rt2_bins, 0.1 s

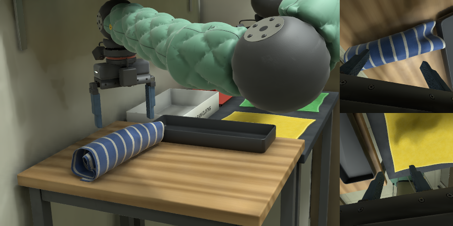R 486 148 974, 0 0 -100, 23 -97 0, 55. L 638 512 956, 0 0 -100, -42 -91 0, 110. Camera -97 1258 1260, 61 -74 -28, -78 -62 -4

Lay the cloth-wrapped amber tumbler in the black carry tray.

0 128 128 128 128 128 128 128 128 128 128 128 128 88 0
